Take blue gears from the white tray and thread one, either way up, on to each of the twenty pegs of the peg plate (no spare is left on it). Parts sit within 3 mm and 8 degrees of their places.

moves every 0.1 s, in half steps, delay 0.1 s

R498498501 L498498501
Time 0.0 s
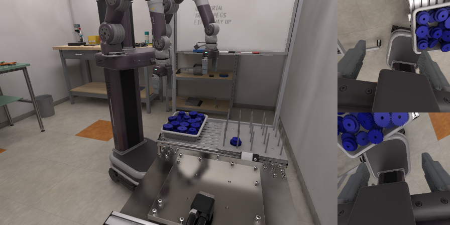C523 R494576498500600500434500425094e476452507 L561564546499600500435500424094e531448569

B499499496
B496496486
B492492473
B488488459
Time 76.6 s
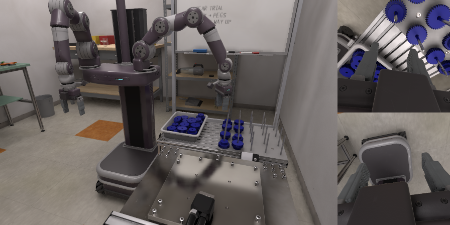C523 R376602492500600500406500534094e377479513 L570605507501600503530503405052e532490515

L406510504499462503496
L405510502498462501500
L405510502498464501500
L405510502498464501500
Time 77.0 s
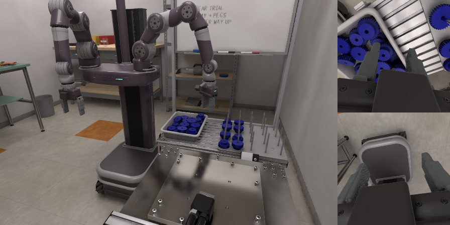C523 R376602492500600500406500534094e377479513 L551607507500600503554502416048e526484514

L406510504498462501496
L406510504498462501500
L406510504498464501500
L405510502497464499500
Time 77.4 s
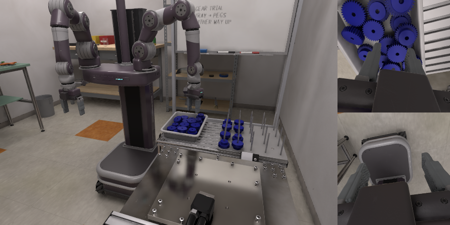C523 R376602492500600500406500534094e377479513 L531609508500600502574501433044e519483512

L408510503497464499497
L421508504498470501500e444508502
Re499500498 L440506502498478501500e464506498
L464504502500486500500e483504496
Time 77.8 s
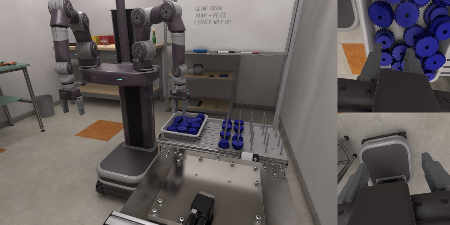C523 R376602492500600500406500534094e377479514 L514611508501600500588499453041e504485513

Le498500496
L496500502501500502500
hold
L499504503500500500500
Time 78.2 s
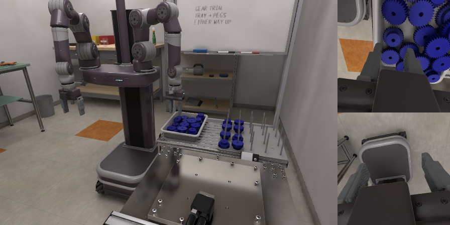C523 R376602492500600500406500534094e377479514 L509612508500600500591500459041e501485513

L501526502500494500500
L503548501500490500500
L503564501
L501564502
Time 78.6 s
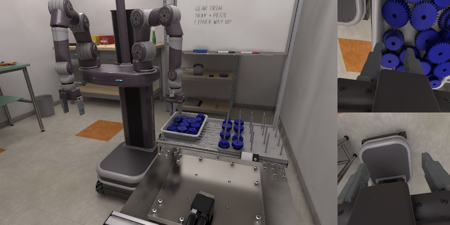C523 R376602492500600500406500534094e377479514 L509617508500600500592500462041e504490511

L499554503
L498538501
L498520501
hold
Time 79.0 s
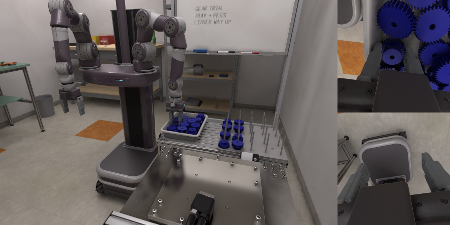C523 R376602492500600500406500534094e377479514 L510629508500600500593500463041e510501508

hold
L496500502500500500484
hold
hold
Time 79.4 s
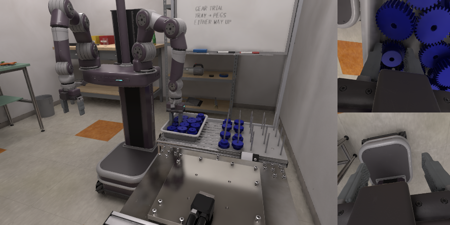C523 R376602492500600500406500534094e377479514 L510630508500600500593500463035e510502508

hold
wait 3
Re499500498 Le488500507
Re498500496 Le478500514
L501486502
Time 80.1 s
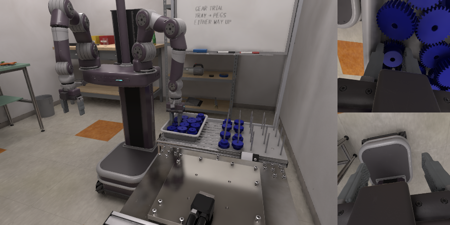C523 R376602492500600500406500534094e377479513 L509630508500600500593500463034e509502508

Re501500502 L501462502e495464504
L502436499
L504414498
L516418491500506500500
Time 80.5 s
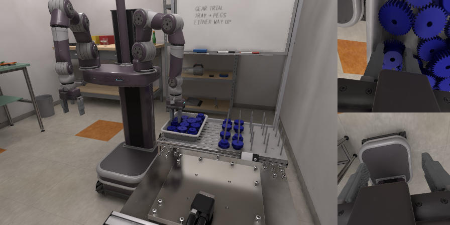C523 R376602492500600500406500534094e377479513 L510623508500600500593500463034e506495510

L536438482501520497500
L556462474503530497500
L570474465503536497500
L574480464501538497500
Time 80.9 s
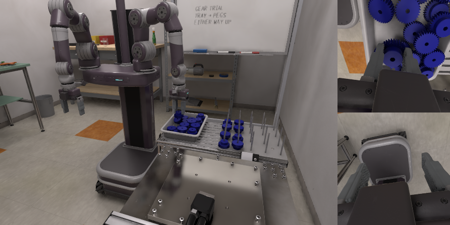C523 R376602492500600500406500534094e377479513 L516610505502600500587499452034e501485513

L576480463500538496500
L576480463501538493500
L574478464501538493500
L573480462500540496500
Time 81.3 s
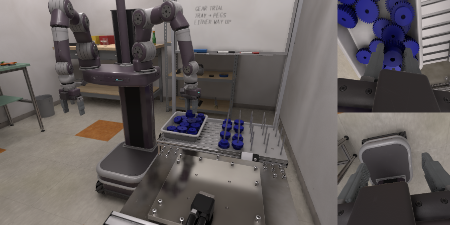C523 R376602492500600500406500534094e377479513 L532606497504600501571498430034e506484510

L573480462500538496500
L574480464502538495500
L574480464501538493500
L572482465499538494500
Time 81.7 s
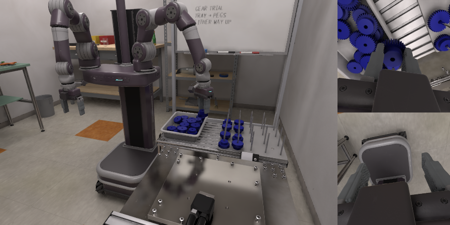C523 R376602492500600500406500534094e377479513 L548602489507600500548497413034e511486508

L574484464500538496500
L574488464500538496500
L576494463501538493500
L575496461501538493500
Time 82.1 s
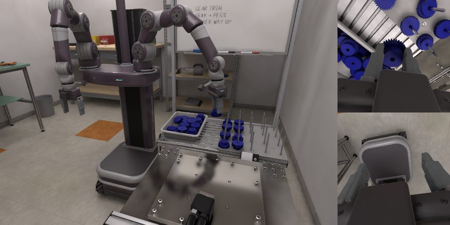C523 R376602492500600500406500534094e377479513 L563600481509600499522496403034e518490505

L575498461500540496500
L573498462500540496500
L574498464499538494500
L576496463499538494500
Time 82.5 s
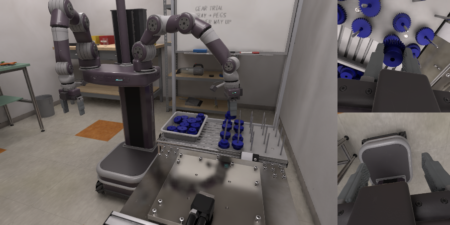C523 R376602492500600500406500534094e377479513 L579600473511599496494497400034e525498501

L576498463499538494500
L570498465501536493500
L561498469499530494500
L541498478500520496500
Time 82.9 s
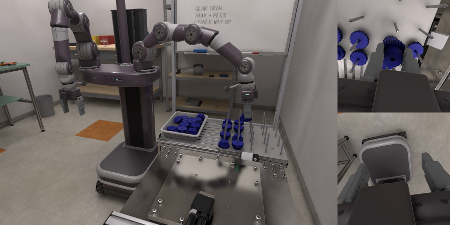C523 R376602492500600500406500534094e377479513 L595600466513599494467498406034e533510498

L518498492498510496500
hold
hold
L498496501
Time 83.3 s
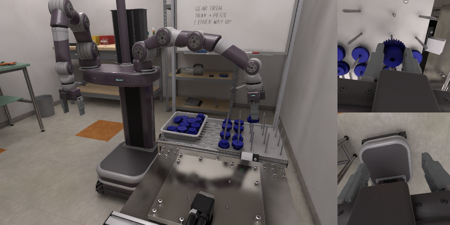C523 R376602492500600500406500534094e377479513 L600600463515599492458499409034e535516497

hold
L500500500
L503508501501500502500
Re503500501 L505518502e511522495
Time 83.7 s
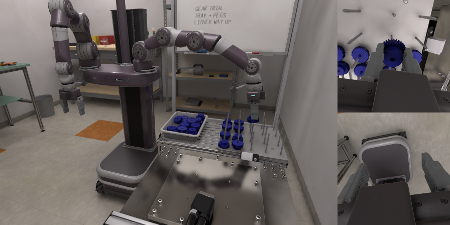C523 R376602492500600500406500534094e377479513 L600600463515599492458499409034e535516497

L503526503e507522497
L501526502e506518498
L500524500e503524497
L501526497e505530496
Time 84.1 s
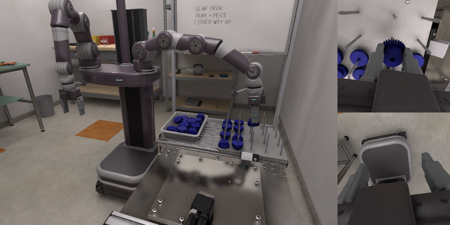C523 R376602492500600500406500534094e377479514 L601605463513599493458499409034e537520496

L504536498e507538495
Re501500497 L504546498e505546496
L502568499
L500580500
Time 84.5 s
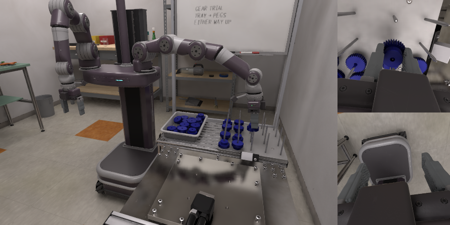C523 R376602492500600500406500534094e377479514 L602613462513599493458499409035e538527496

Re499500498 L500568500e502570499
L500546500499500498510
L500522500499500498508
hold
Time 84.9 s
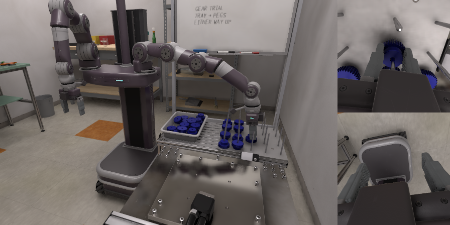C523 R376602492500600500406500534094e377479514 L602627462513599493458499409043e538541496

hold
hold
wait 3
L497498503
hold
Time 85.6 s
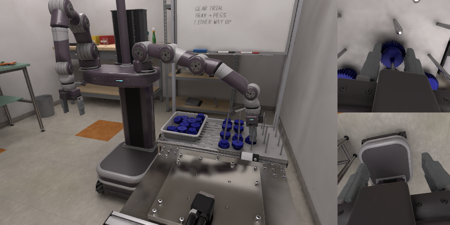C523 R376602492500600500406500534094e377479514 L602628462514599492458499409042e538542496

hold
hold
L498472501
L496444502
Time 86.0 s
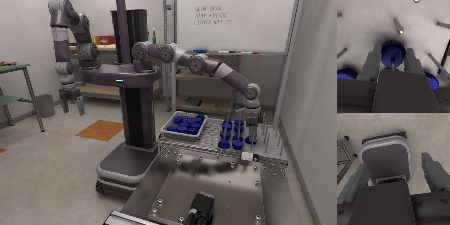C523 R376602492500600500406500534094e377479514 L602628462514599493458499409042e538542496

L496414502
L489404505
L464410513501500502500
L434432524502500504504
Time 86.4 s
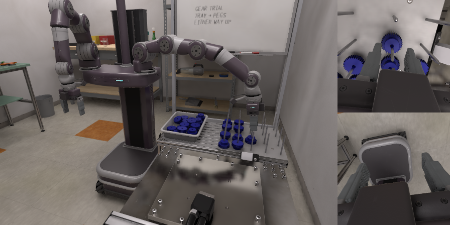C523 R376602492500600500406500534094e377479514 L601611463514599492458499409042e538526496

Re501500502 L411462530502500506500e468392507
L399484535503500507500
L396496536505500507500
L393500535505500507504
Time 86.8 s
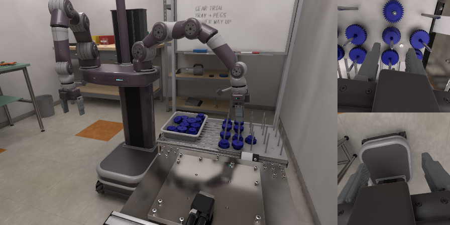C523 R376602492500600500406500534094e377479514 L583605469512599493458499409046e531503497

L393498535
L395500534502500506500
L395502534503500507500
L394506537503500507504
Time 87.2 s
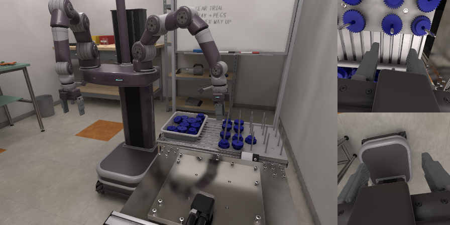C523 R376602492500600500406500534094e377479514 L561605475509599495458500409050e523491499

L394510537503500507500
L396512536
L398512535502500506500
L398512535502500506505
